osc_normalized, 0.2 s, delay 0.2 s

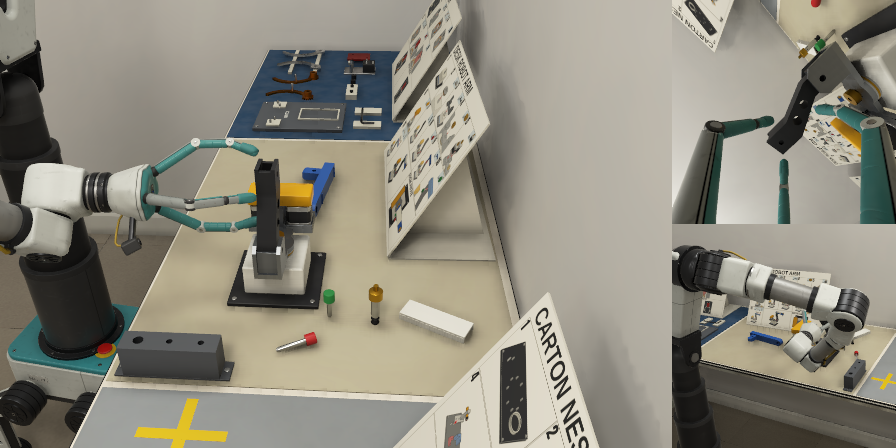R 553 -222 202, 97 23 -3, -23 94 -27, 86, tips 0 -24 200, 52 30 200, -55 32 199. Base. Camera 865 -1002 686, -19 82 -55, 98 22 -1

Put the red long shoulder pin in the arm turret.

[-0.007, -0.004, -0.003, 0.000, 0.000, 0.000, 0.02, 0.000, 0.000, 0.000, 0.000, 0.000, 0.000, 0.000, 0.000, 0.000, 0.000, 0.000, 0.000]
